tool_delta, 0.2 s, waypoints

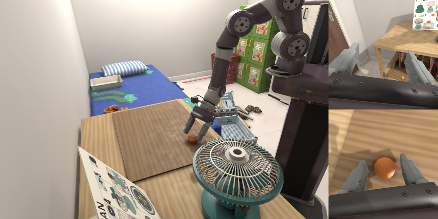R 98 519 715, -51 74 -43, -64 0 77, 66. L 701 383 364, -67 7 -74, -69 30 66, 94. Base. Camera 564, -3 48 88, 100 5 0

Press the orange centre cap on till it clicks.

R493500510499500500500 L500500500500500500500 B500500500
